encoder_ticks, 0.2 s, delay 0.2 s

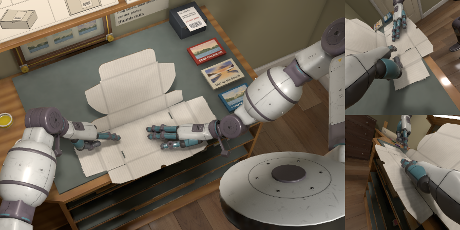R joints -55 140 32 118 140 25 -43, 585 -65 785, 10 29 -95, 65 70 28, 35, tips 72 128 92, 38 177 119, 6 190 126. L joints 77 51 -55 94 91 -77 -55, 692 255 869, 0 14 -99, -3 99 14, 0, tips 37 -102 107, 38 -177 119, 7 -50 80. Torso joints 462. Base. Camera -50 345 2261, 45 -26 -85, -46 -89 3
1420,3645,2411,3392,3642,2333,1561,35,72,128,92,38,177,119,6,190,126,2920,2630,1422,3123,3080,1168,1420,0,37,-102,107,38,-177,119,7,-50,80,462,0,0,2048

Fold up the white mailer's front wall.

1463,3678,2371,3405,3707,2323,1561,20,73,128,92,37,177,120,3,174,142,2922,2570,1379,3149,3010,1194,1516,0,36,-102,108,38,-177,119,7,-50,80,461,0,0,2048
